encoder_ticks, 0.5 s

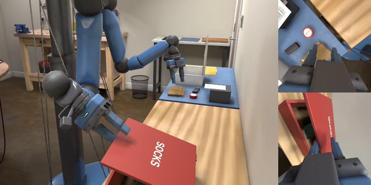R joints 92 12 111 54 -103 -148, 243 -645 188, 78 -14 -60, 59 -11 80, 37. L joints -3 7 117 12 -112 -60, 484 150 103, 18 -21 -96, -93 -36 -9, 43. Torso joints 666. Base. Camera 321 -1274 544, -4 94 -34, 100 4 0
3092,2184,3310,2663,873,359,37,2013,2126,3374,2188,774,1360,43,666,0,0,2048

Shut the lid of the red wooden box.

3123,2137,3230,2665,932,237,37,2014,2125,3374,2188,775,1360,43,666,0,0,2048
